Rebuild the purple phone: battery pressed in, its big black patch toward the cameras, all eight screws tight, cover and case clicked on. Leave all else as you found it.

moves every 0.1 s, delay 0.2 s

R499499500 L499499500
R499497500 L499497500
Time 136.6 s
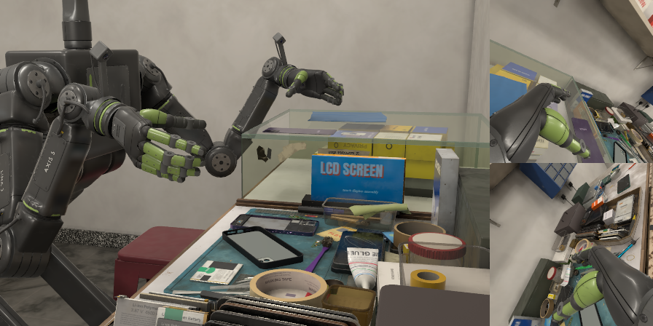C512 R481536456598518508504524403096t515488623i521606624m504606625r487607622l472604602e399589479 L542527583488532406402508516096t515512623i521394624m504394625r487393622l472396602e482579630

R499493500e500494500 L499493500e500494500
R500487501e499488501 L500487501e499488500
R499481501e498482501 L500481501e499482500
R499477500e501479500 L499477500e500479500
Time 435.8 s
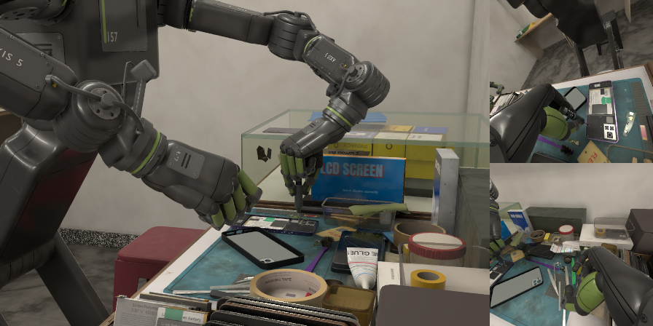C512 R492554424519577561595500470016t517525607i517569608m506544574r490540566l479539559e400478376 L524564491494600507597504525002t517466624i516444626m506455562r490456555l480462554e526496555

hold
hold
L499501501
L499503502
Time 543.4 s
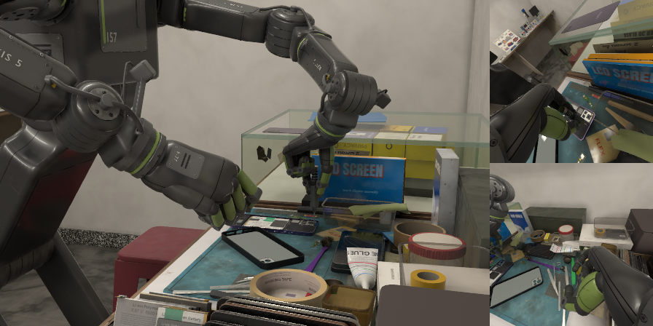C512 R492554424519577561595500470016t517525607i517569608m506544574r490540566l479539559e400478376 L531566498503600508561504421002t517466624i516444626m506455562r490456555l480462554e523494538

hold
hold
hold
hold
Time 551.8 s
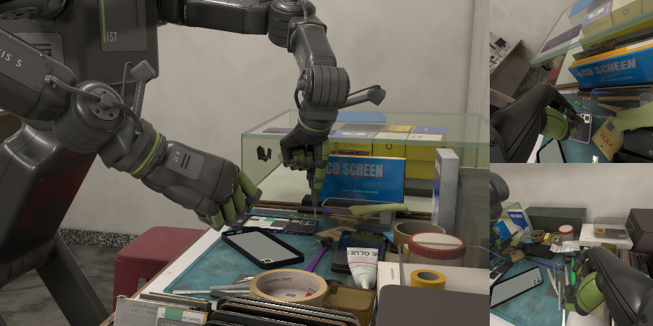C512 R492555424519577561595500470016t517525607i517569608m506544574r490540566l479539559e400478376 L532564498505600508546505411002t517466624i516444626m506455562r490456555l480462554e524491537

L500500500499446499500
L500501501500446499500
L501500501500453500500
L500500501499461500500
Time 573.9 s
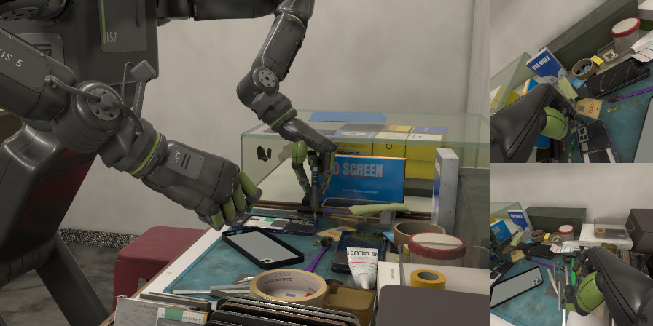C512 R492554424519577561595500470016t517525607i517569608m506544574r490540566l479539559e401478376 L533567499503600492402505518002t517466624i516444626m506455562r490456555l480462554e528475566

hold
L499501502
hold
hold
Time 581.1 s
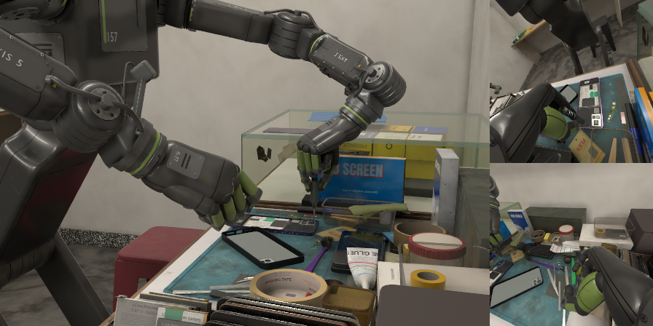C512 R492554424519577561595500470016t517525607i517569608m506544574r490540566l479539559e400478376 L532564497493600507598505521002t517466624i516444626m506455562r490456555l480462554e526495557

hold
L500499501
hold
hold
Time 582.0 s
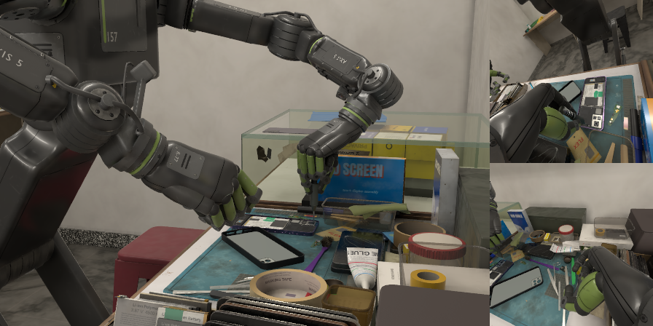C512 R492554424519577561595500470016t517525607i517569608m506544574r490540566l479539559e400478376 L532566497493600506595505530002t517466624i516444626m506455562r490456555l480462554e526496559

L499501501
L499502501
hold
hold
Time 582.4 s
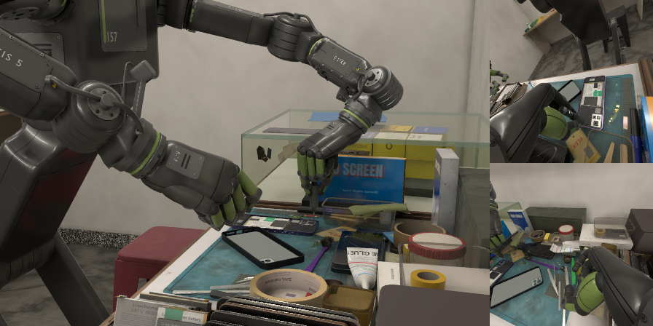C512 R492554424519577561595500470016t517525607i517569608m506544574r490540566l479539559e400478376 L532566497493600506595505530002t517466624i516444626m506455562r490456555l480462554e525496559

hold
L499502502500507500500
L499502502500514500500
L498502501500519500500
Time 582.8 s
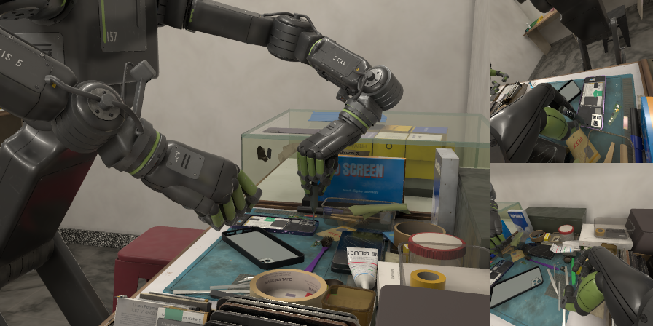C512 R492554424519577561595500470016t517525607i517569608m506544574r490540566l479539559e401478376 L532566497493600506595505530002t517466624i516444626m506455562r490456555l480462554e525496559

L498502502500521500500
L499502502500522500500
L499502502500523500500
L498502502500523500500
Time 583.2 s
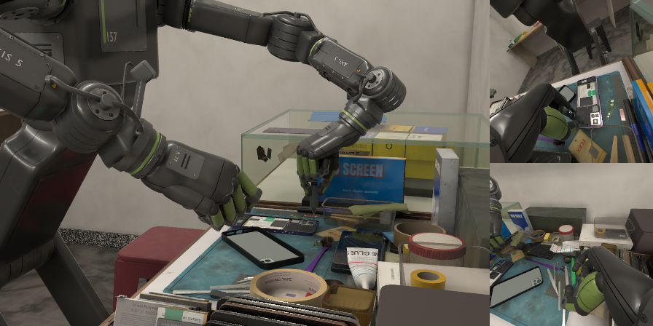C512 R492555424519577561595500470016t517525607i517569608m506544574r490540566l479539559e401478376 L532566497495600508600505502002t517466624i516444626m506455562r490456555l480462554e525496550

L498502502500523500500
L499502502500523500500
L499502502500523500500
L498502502500523500500
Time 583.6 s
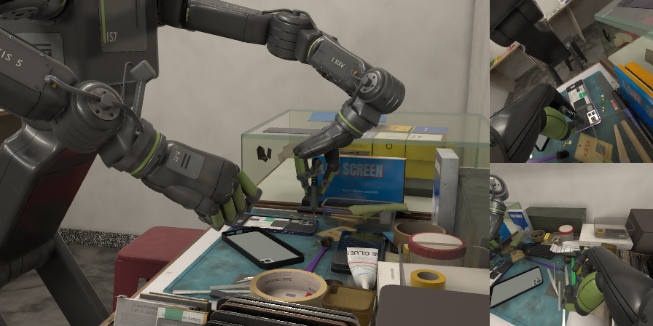C512 R492554424519577561595500470016t517525607i517569608m506544574r490540566l479539559e401478376 L532566497497600509596505473002t517466624i516444626m506455562r490456555l480462554e524495544

L498502502500523500500
L499502502500521500500
L499502502500517500500
L499502502500510500500
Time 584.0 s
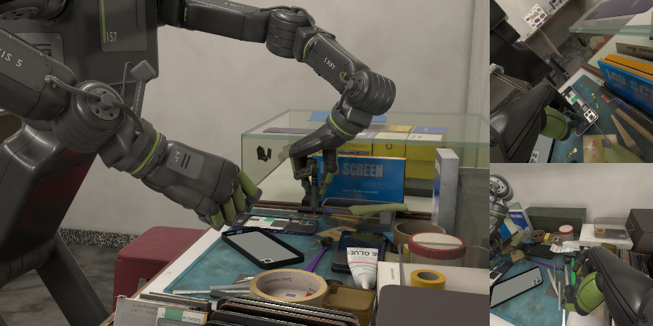C512 R492554424519577561595500470016t517525607i517569608m506544574r490540566l479539559e401478376 L532566498501600509580505440002t517466624i516444626m506455562r490456555l480462554e523494538

hold
hold
hold
L499502501500507500500
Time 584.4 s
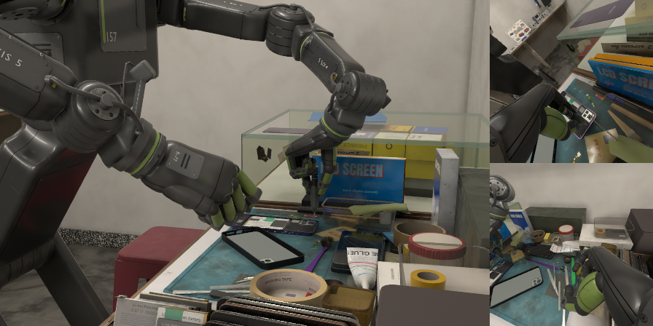C512 R492554424519577561595500470016t517525607i517569608m506544574r490540566l479539559e401478376 L532566498502600509572505431002t517466624i516444626m506455562r490456555l480462554e523493538

L498502501500514500500
L498502502500519500500
L499502502500521500500
L499502502500523500500
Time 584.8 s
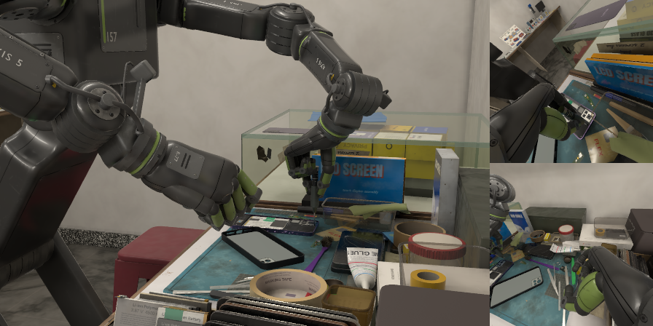C512 R492554424519577561595500470016t517525607i517569608m506544574r490540566l479539559e401478376 L531566498503600509563505422002t517466624i516444626m506455562r490456555l480462554e523492537

L499502502500523500500
L499502502500523500500
L499502502500523500500
L498502502500523500500
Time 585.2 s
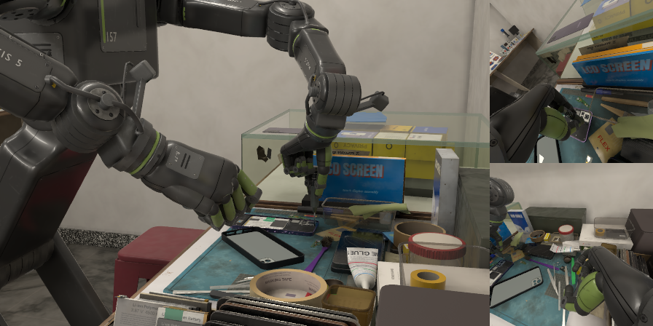C512 R492554424519577561595500470016t517525607i517569608m506544574r490540566l479539559e401478376 L532566498505600507538505408002t517466624i516444626m506455562r490456555l480462554e523490536

L499502502500523500500
L499502502500523500500
L499502502500523501500
L499502503500520501500
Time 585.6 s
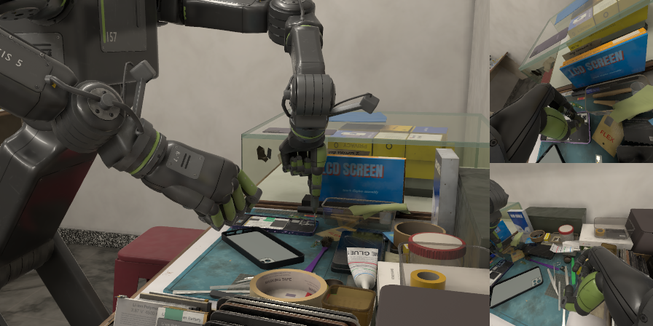C512 R492554424519577561595500470016t517525607i517569608m506544574r490540566l479539559e401478376 L532567498508600505506505400002t517466624i516444626m506455562r490456555l480462554e524487536

L499502503500516500500
L499502502500510500500
hold
hold
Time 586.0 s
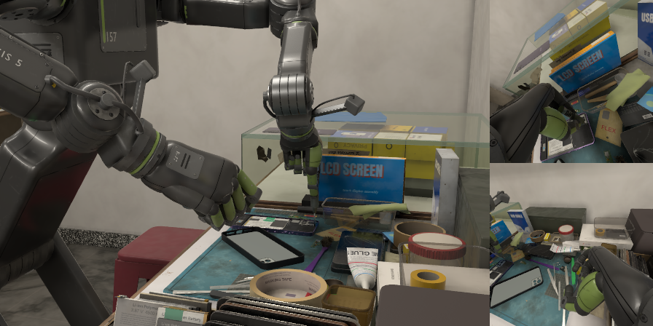C512 R492554424519577561595500470016t517525607i517569608m506544574r490540566l479539559e401478376 L532567499509600503477505403002t517466624i516444626m506455562r490456555l480462554e525484537

L499500501
L499497501
L499495501
L499493502
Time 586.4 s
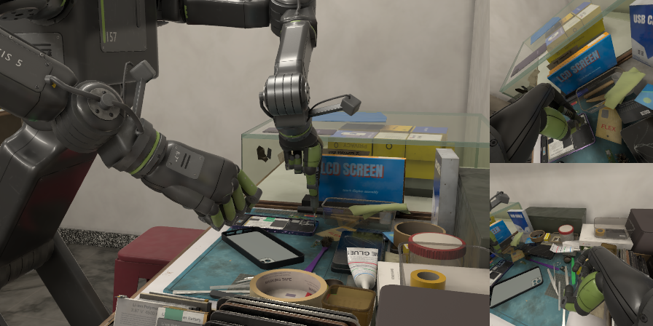C512 R492554424519577561595500470016t517525607i517569608m506544574r490540566l479539559e401478376 L532567499509600503474505404002t517466624i516444626m506455562r490456555l480462554e525484538

L500494502500501500500
L500496501500502500500
L500497501500503500500
L500497501500503500500
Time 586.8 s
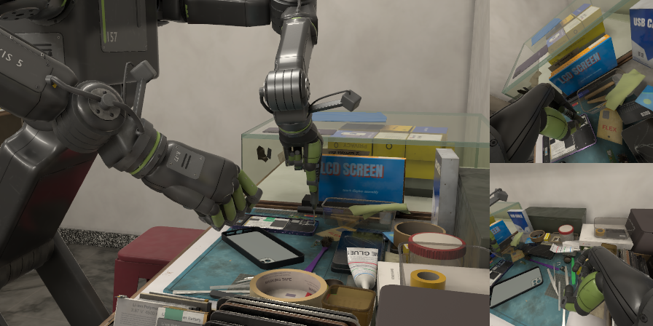C512 R492554424519577561595500470016t517525607i517569608m506544574r490540566l479539559e400478376 L532565499509600503473505404002t517466624i516444626m506455562r490456555l480462554e525482538

L499499501500503500500
L499500501500503500500
L499501501500503500500
L500500502500503500500
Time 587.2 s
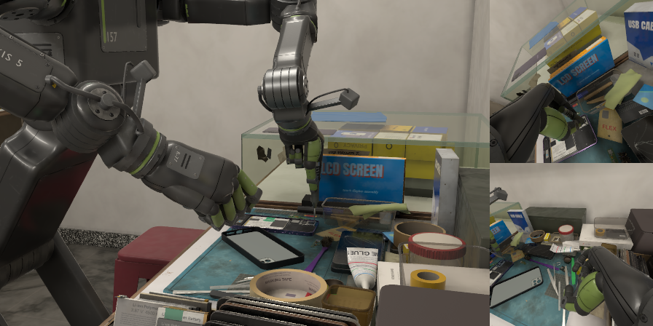C512 R492554424519577561595500470016t517525607i517569608m506544574r490540566l479539559e400478376 L532564499509600502469505405002t517466624i516444626m506455562r490456555l480462554e525482538

L499500502
hold
hold
hold
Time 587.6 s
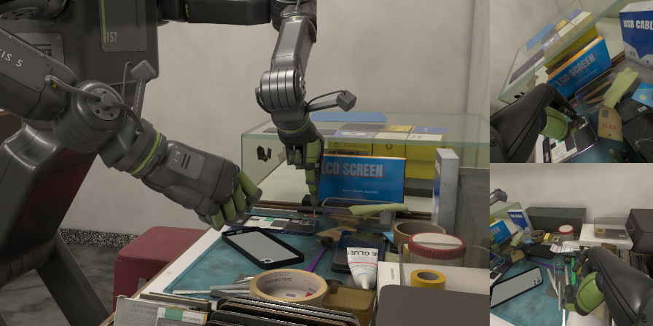C512 R492554424519577561595500470016t517525607i517569608m506544574r490540566l479539559e400478376 L532565499508600502465505406002t517466624i516444626m506455562r490456555l480462554e525482538

L499501501
L499502501
L499503501
L499502501
L499502501
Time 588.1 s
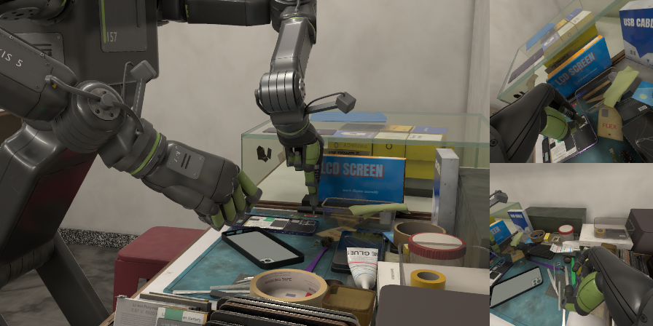C512 R492554424519577561595500470016t517525607i517569608m506544574r490540566l479539559e400478376 L532566499508600502465505406002t517466624i516444626m506455562r490456555l480462554e525482538

hold
L500501501
hold
L499501501
hold
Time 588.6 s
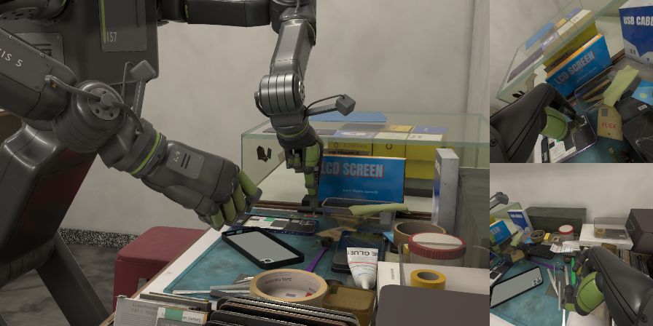C512 R492554424519577561595500470016t517525607i517569608m506544574r490540566l479539559e400478376 L532566499509600502465505406002t517466624i516444626m506455562r490456555l480462554e525483538

hold
L499499501
L499497501
L500497501
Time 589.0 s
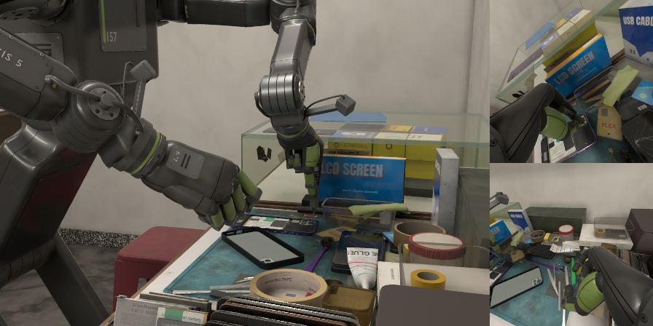C512 R492554424519577561595500470016t517525607i517569608m506544574r490540566l479539559e401478376 L532566499509600502465505406002t517466624i516444626m506455562r490456555l480462554e525483538

hold
L500500501
L500501501
L499502501
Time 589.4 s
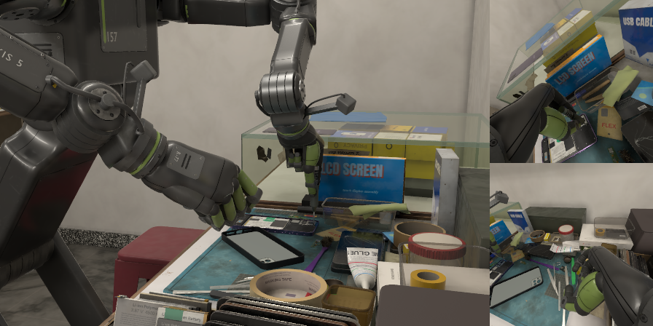C512 R492554424519577561595500470016t517525607i517569608m506544574r490540566l479539559e401478376 L532566499508600502465505406002t517466624i516444626m506455562r490456555l480462554e525482538

hold
L499502502
hold
L499502501499500500500
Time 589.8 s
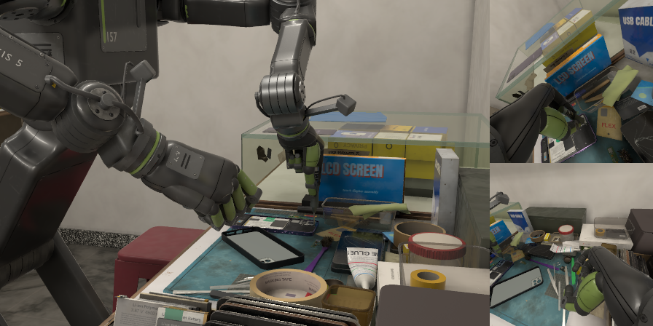C512 R492554424519577561595500470016t517525607i517569608m506544574r490540566l479539559e400478376 L532567499509600502465505406002t517466624i516444626m506455562r490456555l480462554e525483538

hold
hold
hold
L499502502500506500500
L499502503500512500500
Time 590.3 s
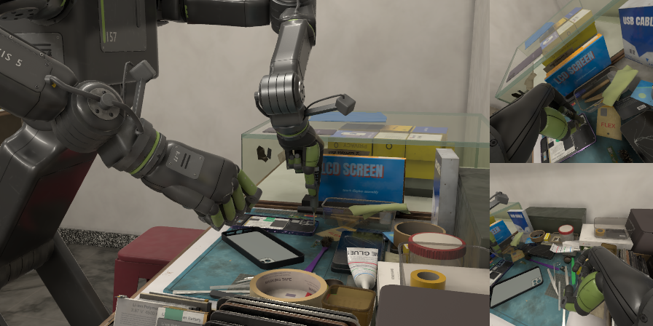C512 R492554424519577561595500470016t517525607i517569608m506544574r490540566l479539559e401478376 L532567499509600501465504406002t517466624i516444626m506455562r490456555l480462554e525483538

L499502503500516500500
L500502502500518500500
L500502502500520500500
L500503502500520501500e502500509
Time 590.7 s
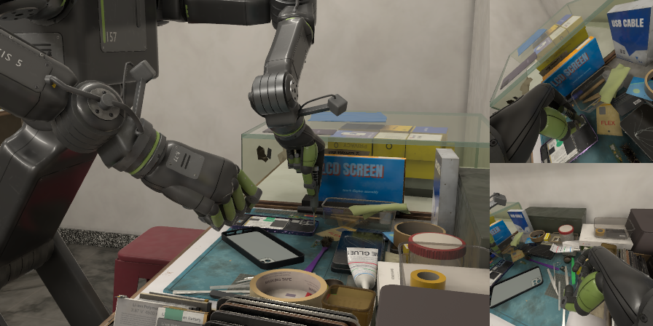C512 R492554424519577561595500470016t517525607i517569608m506544574r490540566l479539559e401478376 L532567499509600500452505412002t517466624i516444626m506455562r490456555l480462554e525481539

L499502503500520501500e502505513
L499502503500520500500e503508517
L500502502500520500500e502508517
L500502502500519500500
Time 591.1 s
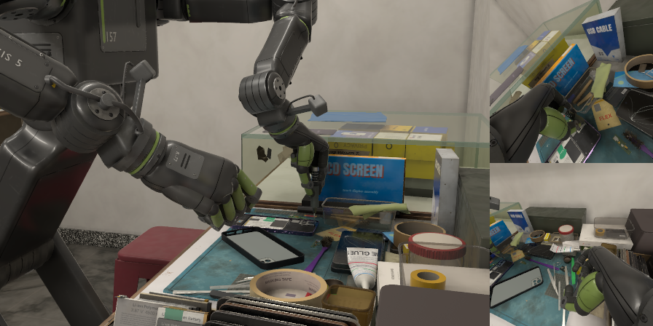C512 R492554424519577561595500470016t517525607i517569608m506544574r490540566l479539559e401478376 L532567499509600498429504430002t517466624i516444626m506455562r490456555l480462554e527480544

L499502502500517500500
L499502502500515500500
L499502502501509500500
hold
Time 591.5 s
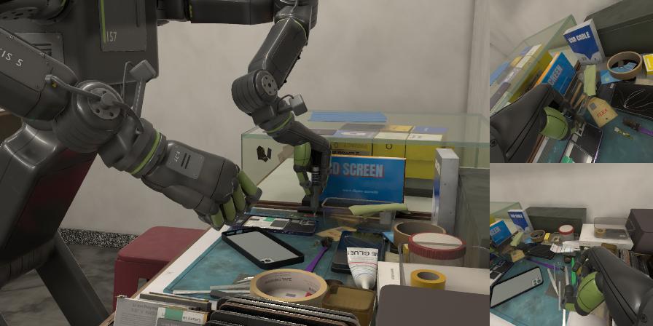C512 R492554424519577561595500470016t517525607i517569608m506544574r490540566l479539559e401478376 L532567499508600495412505454002t517466624i516444626m506455562r490456555l480462554e528480550

hold
hold
L499500501
L499497502
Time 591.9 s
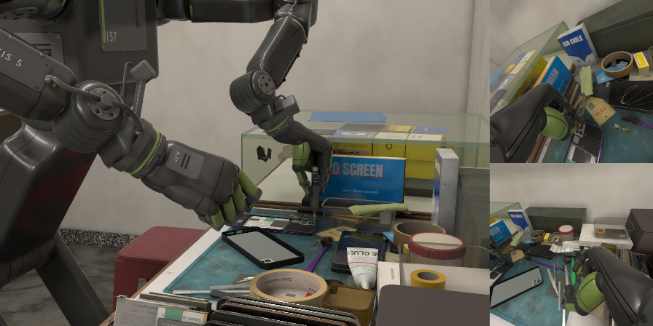C512 R492554424519577561595500470016t517525607i517569608m506544574r490540566l479539559e401478376 L532567499508600495409505458002t517466624i516444626m506455562r490456555l480462554e528479550

L499495502
L500493501
L500494501499495500500
L500496501500489500500
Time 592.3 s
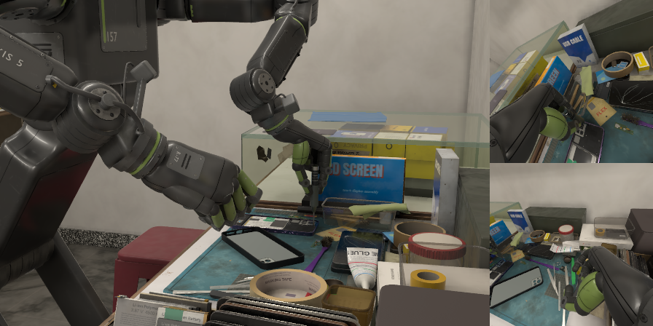C512 R492554424519577561595500470016t517525607i517569608m506544574r490540566l479539559e401478376 L532566499508600495409505458002t517466624i516444626m506455562r490456555l480462554e528479551

L499498501500482500500
L498498500500477500500
L499499500500474500500
L499501500500475500500
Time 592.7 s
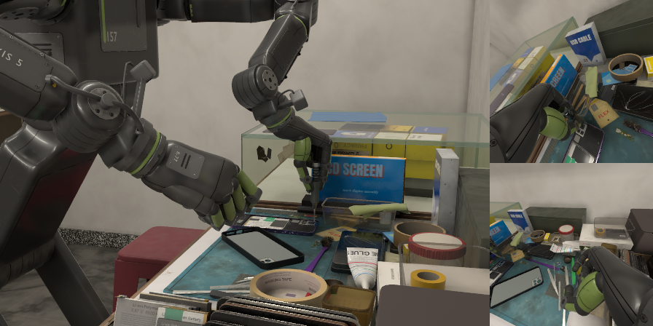C512 R492554424519577561595500470016t517525607i517569608m506544574r490540566l479539559e401478376 L532564499508600497419505441002t517466624i516444626m506455562r490456555l480462554e527481548

L499501501500480500500
L498501501500486500500
L499500501500493500500
hold
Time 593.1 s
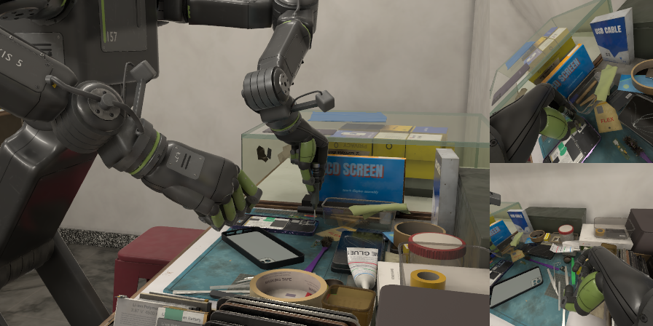C512 R492554424519577561595500470016t517525607i517569608m506544574r490540566l479539559e401478376 L532565499509600499441505419002t517466624i516444626m506455562r490456555l480462554e526485544

hold
hold
L500499501500492500500
L500498501500483500500
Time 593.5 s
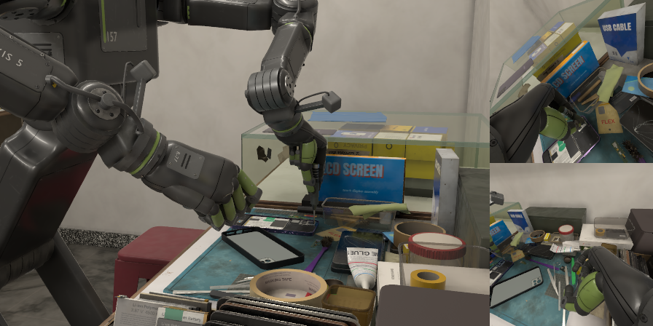C512 R492554424519577561595500470016t517525607i517569608m506544574r490540566l479539559e401478376 L532565499509600500446505416002t517466624i516444626m506455562r490456555l480462554e526485543

L498498501500475500500
L496498501500467500500e496505486
L495498501500457500500e496500484
L495497500500449499500e497500487
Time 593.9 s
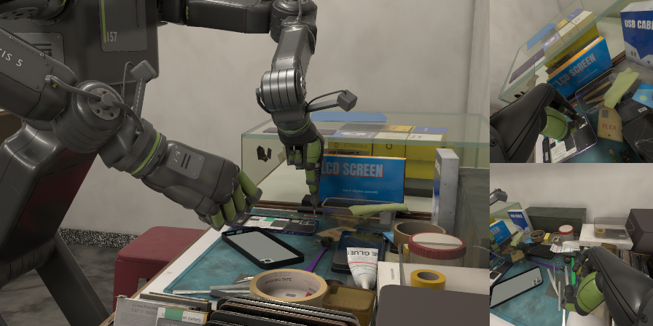C512 R492554424519577561595500470016t517525607i517569608m506544574r490540566l479539559e401477376 L531565499508600503479505402002t517466624i516444626m506455562r490456555l480462554e525488540

L495498500500446500500e498507495
L494498501499446500500
L495499502499446500500
L495500502500445500500
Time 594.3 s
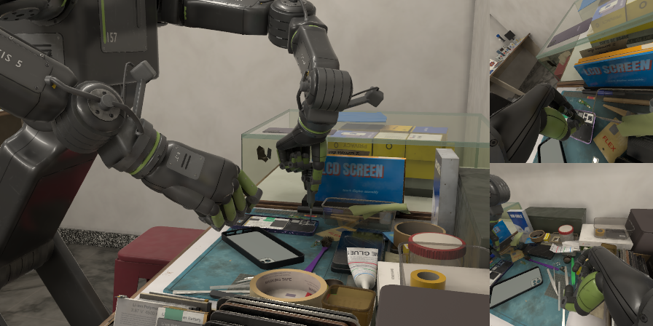C512 R492554424519577561595500470016t517525607i517569608m506544574r490540566l479539559e400478376 L530564498505600508545505411002t517466624i516444626m506455562r490456555l480462554e524489537

L496500502500445500500
L496500502500447500500
L496500502500453500500
L497500502499461500500
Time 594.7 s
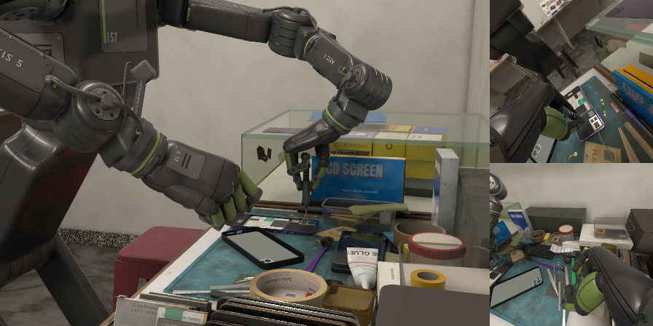C512 R492554424519577561595500470016t517525607i517569608m506544574r490540566l479539559e400478376 L528564499497600509596505472002t517466624i516444626m506455562r490456555l480462554e525494546

L497500501499471500500
L498500501500480500500
L499499501500489500500
hold
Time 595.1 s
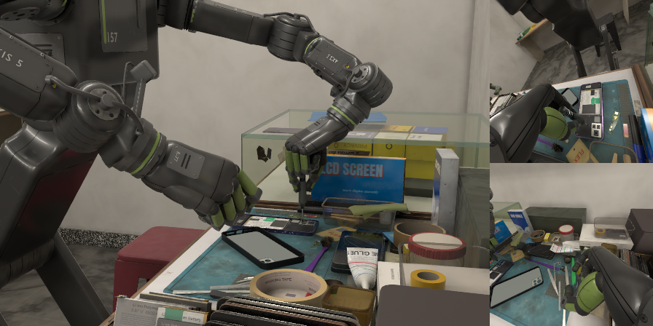C512 R492554424519577561595500470016t517525607i517569608m506544574r490540566l479539559e400478376 L526565499493600506596505527002t517466624i516444626m506455562r490456555l480462554e525496563

hold
hold
hold
L499501501
L499503501
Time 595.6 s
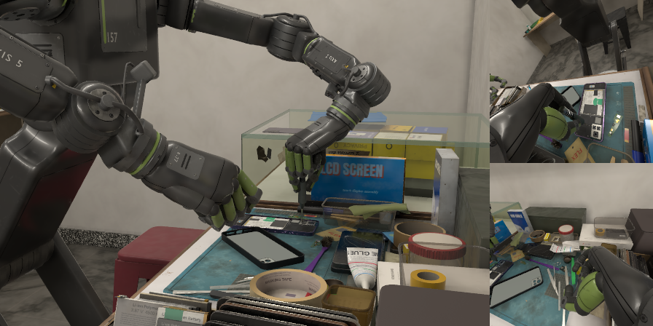C512 R492555424519577561595500470016t517525607i517569608m506544574r490540566l479539559e400478376 L526565499492600506595506530002t517466624i516444626m506455562r490456555l480462554e525496564

L499504501
hold
L499501501
L500502501
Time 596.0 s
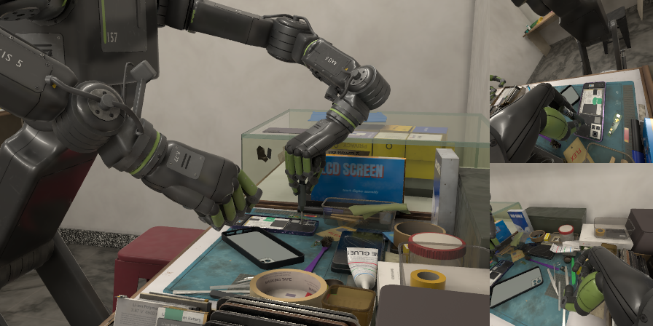C512 R492554424519577561595500470016t517525607i517569608m506544574r490540566l479539559e400478376 L526566499492600506595506530002t517466624i516444626m506455562r490456555l480462554e525497564

hold
L499503502
hold
hold
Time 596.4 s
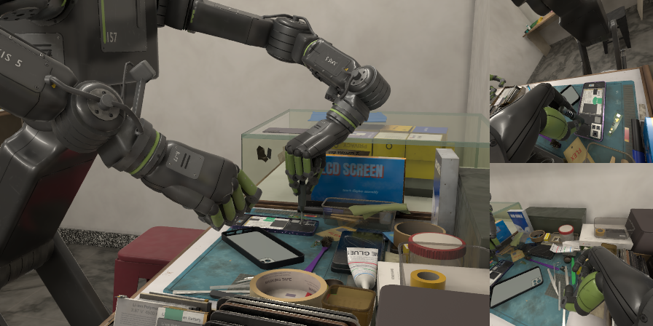C512 R492554424519577561595500470016t517525607i517569608m506544574r490540566l479539559e400478376 L526566499492600506595505530002t517466624i516444626m506455562r490456555l480462554e525497563

hold
L500500502
L500497502
hold
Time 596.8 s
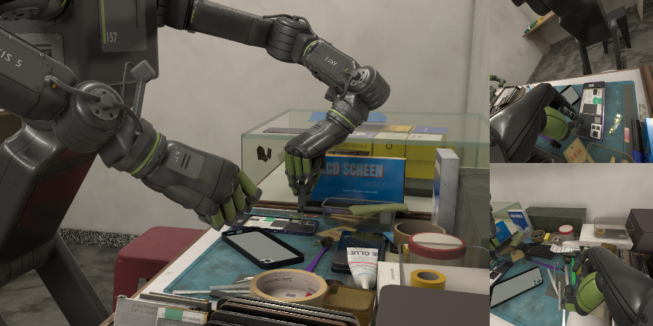C512 R492554424519577561595500470016t517525607i517569608m506544574r490540566l479539559e400478376 L526566499492600506595505530002t517466624i516444626m506455562r490456555l480462554e525497564

hold
L499499501
L499500501
L499501501
L499502501
